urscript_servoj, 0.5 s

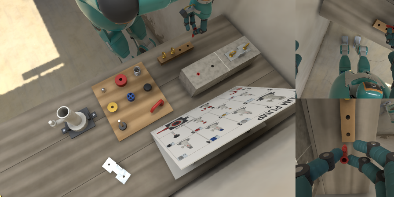R joints 131 53 -93 108 113 -77 -80, 431 -54 990, 0 1 -100, -93 37 1, 9, tips 0 -11 144, 12 20 147, -12 9 145. L joints 170 -23 123 96 60 108 -126, 423 117 1176, 0 0 -100, 0 -100 0, 126, tips 0 75 145, 12 -74 147, -12 -74 147. Torso joints 427. Camera 601 -567 1568, -23 28 -93, 80 60 -1
servoj([2.2877, 0.9267, -1.6294, 1.8904, 1.9707, -1.3444, -1.4004]) # right
rq_move(237) # right
set_thumb([0.000, -0.011, 0.144]) # right
set_index([0.012, 0.020, 0.147]) # right
set_middle([-0.012, 0.009, 0.145]) # right
servoj([2.9630, -0.4090, 2.1427, 1.6722, 1.0494, 1.8819, -2.2020]) # left
rq_move(0) # left
set_thumb([0.000, 0.075, 0.145]) # left
set_index([0.012, -0.074, 0.147]) # left
set_middle([-0.012, -0.074, 0.147]) # left
set_torso([0.427])

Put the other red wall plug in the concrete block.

servoj([2.2833, 0.9262, -1.6280, 1.5377, 2.0212, -1.4946, -1.7249]) # right
rq_move(245) # right
set_thumb([0.000, -0.009, 0.144]) # right
set_middle([-0.012, 0.006, 0.144]) # right
servoj([2.9578, -0.4107, 2.1457, 1.6748, 1.0520, 1.8784, -2.2026]) # left
set_torso([0.429])
